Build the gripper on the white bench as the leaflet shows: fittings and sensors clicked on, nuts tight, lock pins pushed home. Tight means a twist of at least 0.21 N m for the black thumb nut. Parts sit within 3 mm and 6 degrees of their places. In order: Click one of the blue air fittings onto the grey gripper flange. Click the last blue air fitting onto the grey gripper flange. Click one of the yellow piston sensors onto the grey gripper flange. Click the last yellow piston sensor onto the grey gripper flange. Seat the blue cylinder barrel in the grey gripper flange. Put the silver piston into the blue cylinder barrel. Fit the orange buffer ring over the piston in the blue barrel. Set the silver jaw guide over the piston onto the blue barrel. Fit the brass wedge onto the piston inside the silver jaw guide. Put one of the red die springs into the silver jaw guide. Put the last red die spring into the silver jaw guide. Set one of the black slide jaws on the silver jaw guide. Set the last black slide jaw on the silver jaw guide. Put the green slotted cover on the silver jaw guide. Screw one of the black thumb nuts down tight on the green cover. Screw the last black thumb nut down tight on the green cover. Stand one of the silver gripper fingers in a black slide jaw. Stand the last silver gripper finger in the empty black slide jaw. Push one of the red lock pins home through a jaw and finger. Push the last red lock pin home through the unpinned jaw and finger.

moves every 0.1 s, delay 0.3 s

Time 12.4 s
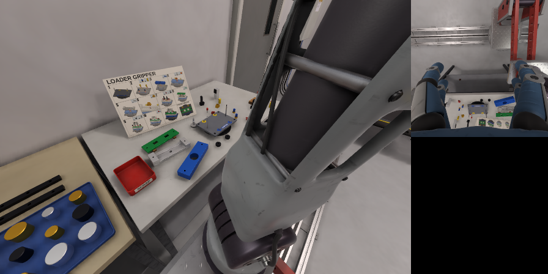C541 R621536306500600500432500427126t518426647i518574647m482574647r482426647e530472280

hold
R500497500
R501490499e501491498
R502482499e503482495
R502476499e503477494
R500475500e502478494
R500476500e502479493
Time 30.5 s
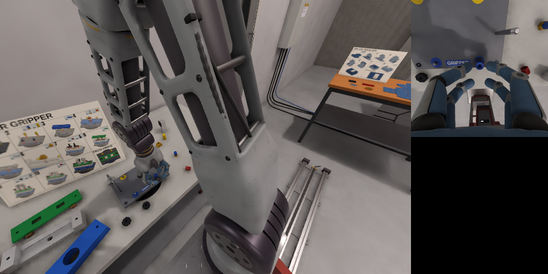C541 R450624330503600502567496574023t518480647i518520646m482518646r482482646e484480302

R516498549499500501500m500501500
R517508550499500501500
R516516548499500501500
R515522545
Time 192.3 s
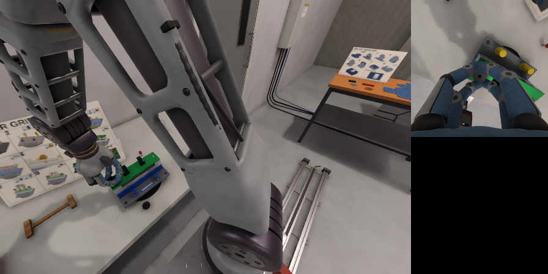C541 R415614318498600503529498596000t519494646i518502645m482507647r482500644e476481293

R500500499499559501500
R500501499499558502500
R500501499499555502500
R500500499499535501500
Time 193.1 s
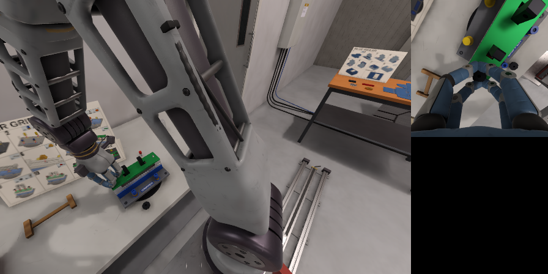C541 R415614318498600503598502483000t519494646i518502645m482506647r482500644e476481293

Rt499505497i500495497m500490495r500504498
Rt499498499i500505500m500500498r500494501
Rt499493500i500512501m500507500r500488502
Ri500514502m500509500r500486502
Rt499493501i500514502m500510501r500486502
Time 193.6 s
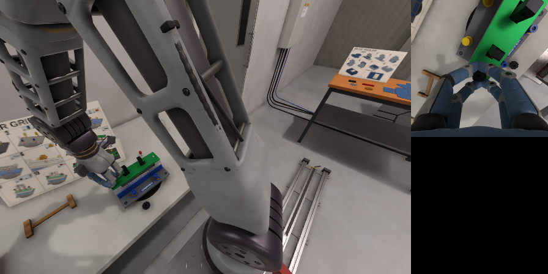C541 R415614318498600503598502482000t519493646i518501645m482506647r482499645e476481293

Rt500496500i500510501m500504500
Rt500497500i500502500r500498500
R500499500t500501500i500499500r500501500
R500493500i500497500
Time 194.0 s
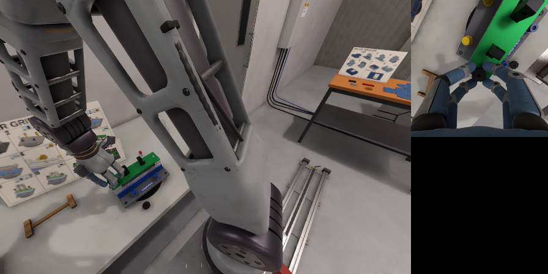C541 R415614318498600503598502482013t518486647i518515646m482514646r482486646e476481293

R500488500500496500500
R500490500501475499500
R500496500501453498500
R500500500501441498500
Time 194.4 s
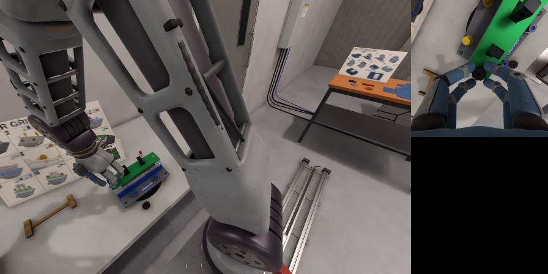C541 R415612318498600503598502482013t518486647i518515647m482515646r482485646e476481293

R501500500501438498500
R500500500501437498500
R500500500501438498500
R500501500501438499500
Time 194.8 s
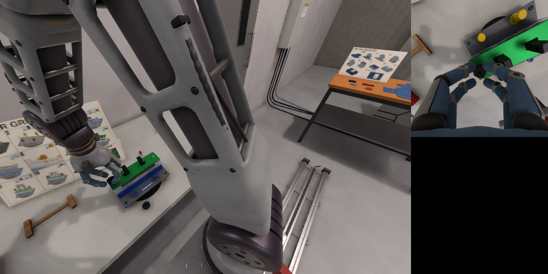C541 R415611318498600503588500547012t518486647i518514647m482515646r482486646e478480292

R500500500501438499500
R500500500502438498500
R500500500502438498500
R500500500501437498500
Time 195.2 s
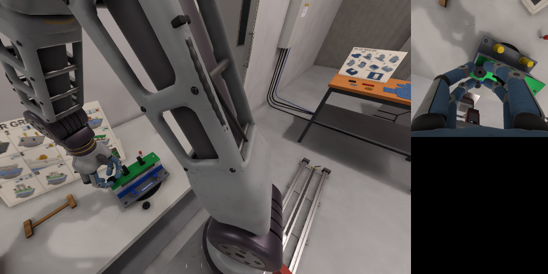C541 R415611318498600503518498598012t518486647i518514647m482515646r482486646e478480292

R500500500501438498500
R500500500501438498500
R500500500501438498500
R500500500501438498500
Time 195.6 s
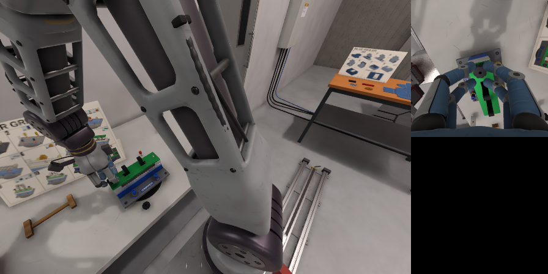C541 R415611318498600503434497575012t518486647i518514647m482515646r482486646e478480292

R500500500502438498500
R500500500502437498500
R500500500501437498500
R500500500501438498500
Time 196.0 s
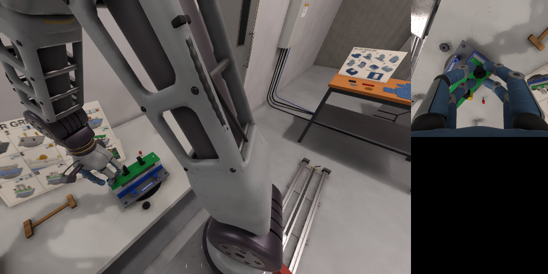C541 R415611318498600503400498496012t518486647i518514647m482515646r482486646e478480292

R500500500501438498500
R500500500502438498500
R500500500502438498500
R500500500501438498500
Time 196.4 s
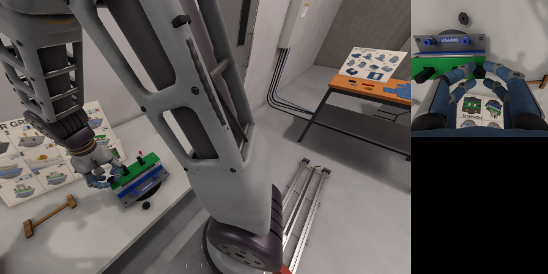C541 R415611318498600503441501419012t518486647i518514647m482515646r482486646e478480292

R500500500501438498500
R500500500501438498500
R500501500501441498500t500502500i500498500m500499500r500501500
R500505500501462499500t500505500i500495500m500496500r500504500
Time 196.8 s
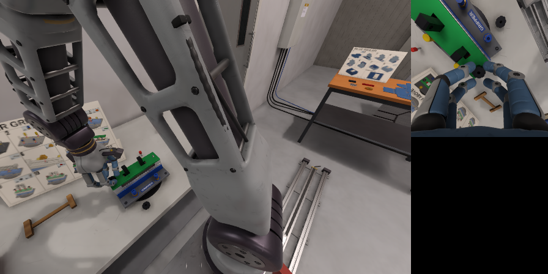C541 R415611318498600503526503404012t518486647i518514647m482515646r482486646e478480292

R501509500
Rt500505500i500495500m500496500r500504500
R500503500500504500500t500499500i500495500m500495500r500504500
R500500500500525501500t500499500i500495500r500499500
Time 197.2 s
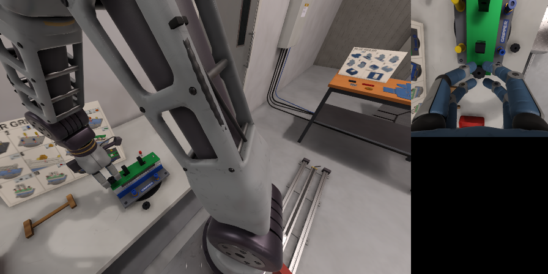C541 R415612318498600503581503441007t518489647i518512647m482513646r482487646e478480293

R500501500499548501500i500495500m500495500r500499500
R500500500498560502500t500503499i500498499m500498499r500503499
R499500500498562502500t500508497i500493496m500492496r500510496
R500500500499562502500t500512495i500488493m500487493r500516493
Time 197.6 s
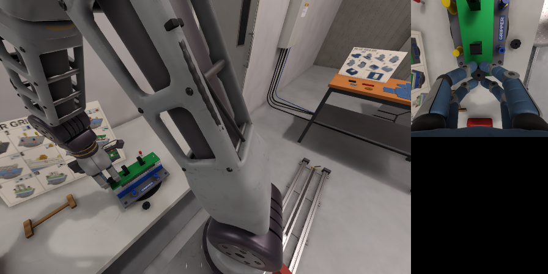C541 R415613318498600503565504424002t519489647i518507647m482509647r482489647e477481293

R500500500499562502500t500512494i500486492m500485492r500517492
R501499500499562502500t500511495r500514494
R501499500498562502500
R501499500498562502500m500485493r500512495
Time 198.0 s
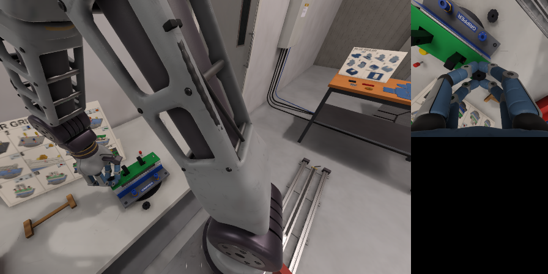C541 R415613318498600503482503402000t519492646i518504645m482506645r482493645e476481293

R501500500498563502500r500512494
R501500499499563502500i500486493m500486493r500513493
R501499499499562502500
R501499499498562502500r500513494
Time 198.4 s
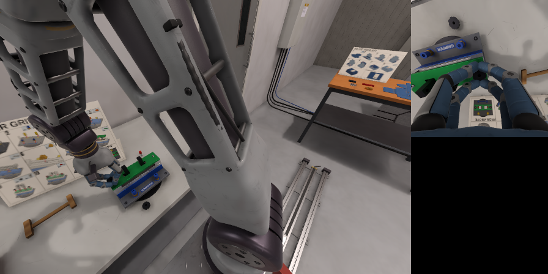C541 R415613318498600503412499453000t519493646i518504645m482506646r482494645e476481293

R501500499498563502500
R501500499498563502500
R501499499499562502500
R501499499499562502500
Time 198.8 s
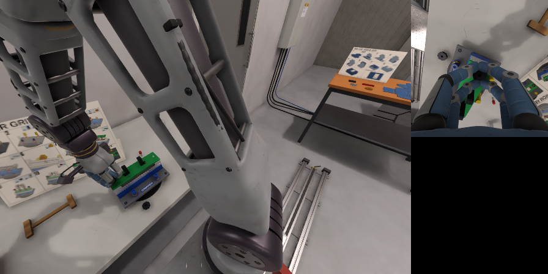C541 R415613318498600503408497540000t519493646i518504645m482507646r482495645e476481293

R501500499498562502500m500485493
R501500500498562502500
R501500500498563502500
R501500499499563502500
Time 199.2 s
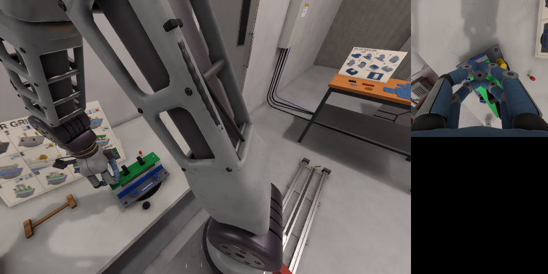C541 R415613318498600503474496597000t519493646i518505646m482507646r482495645e476481293

R501500499499562502500
R501500499498562502500
R501500499498562502500
R501500499499562502500m500485493
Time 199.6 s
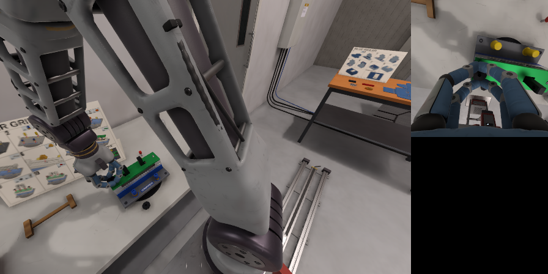C541 R415613318498600503560499580000t519495645i518502645m482507646r482495645e476481293

R501500499499558501500
R500500499499538501500
R500500499
R500500499500503500500i500488494
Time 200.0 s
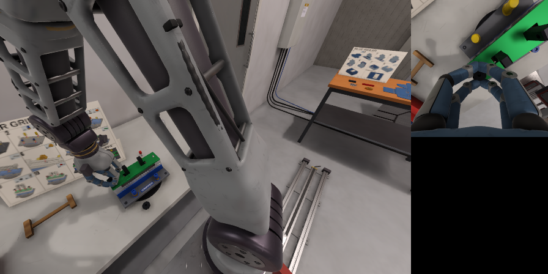C541 R415613318498600503600502505000t519494645i518502645m482506646r482495645e476481293

hold
hold
hold
Rt499505497i500494496m500491495r500508496
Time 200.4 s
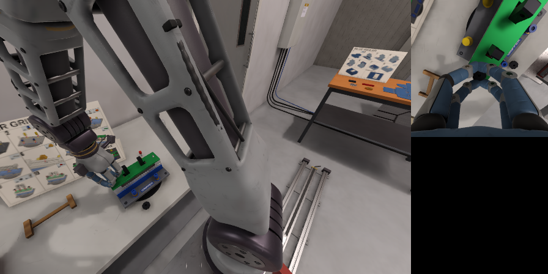C541 R415613318498600503598502481000t519494645i518502645m482506645r482495645e476481293

Rt499498500i500504500m500500499r500499499
Rt499493501i500511502m500507501r500492501
Rt499492501i500513502m500507501r500492501
Rt500492502i500513503m500507502r500491502
Rt500496501i500510502m500504501
Rt500499501i500504501r500498501
R500499500t500501500i500499500r500501500
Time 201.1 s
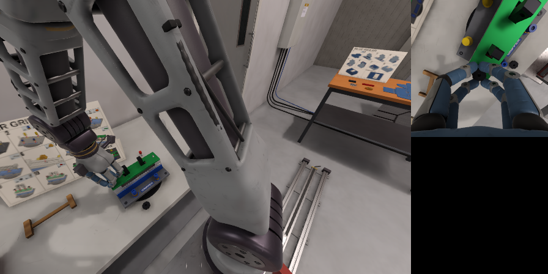C541 R415613318498600503598502481004t518489646i518509646m482511646r482490646e476481293

R500494500
R500491500500496500500
R500493500500475499500
R500498500501452498500
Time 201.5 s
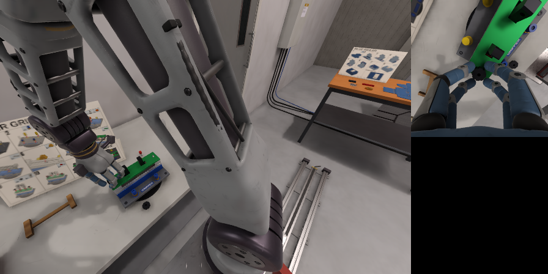C541 R415613318498600503598502481015t518485647i518517647m482514647r482485647e476481293

R500500500501440498500
R501500500501438498500
R500500500501438499500
R500500500501438499500
